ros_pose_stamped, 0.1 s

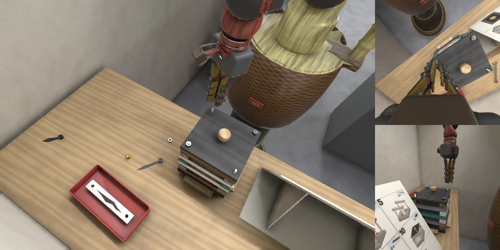R 423 -76 236, 0 0 -100, 46 89 -1, 11. Base. Camera 813 66 695, -48 -27 -83, -60 80 8
pose: {position: {x: 0.4231, y: -0.0759, z: 0.2363}, orientation: {x: -0.237, y: -0.971, z: 0.003, w: 0.002}}
gripper: {position: 0.0114}
base: {forward: 0.0000, left: 0.0000, turn_left: 0.000}

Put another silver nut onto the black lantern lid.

pose: {position: {x: 0.4228, y: -0.0754, z: 0.2330}, orientation: {x: -0.238, y: -0.971, z: 0.003, w: 0.000}}
gripper: {position: 0.0069}
